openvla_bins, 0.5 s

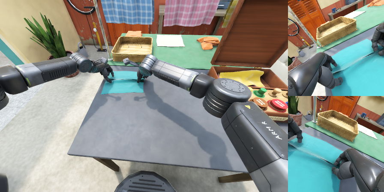R -35 -98 701, -26 61 75, 8 -76 65, 0, tips 15 40 123, 16 59 124, 7 43 72, -10 40 65, -21 39 58. L -207 -114 707, 28 61 74, -9 78 -62, 25, tips 15 -19 124, 15 -75 125, 6 -43 74, -10 -40 66, -22 -40 59. Base. Head 5 42. Camera 1285, -1 -65 -76

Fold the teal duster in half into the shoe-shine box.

128 128 128 128 128 128 2 128 128 128 128 128 128 128 128 128 128 128 128 128 128 128 128 130 124 140 129 126 66 128 128 128 128 128 128 128 128 128 128 128 128 128 128 128 128 128 128 128 128
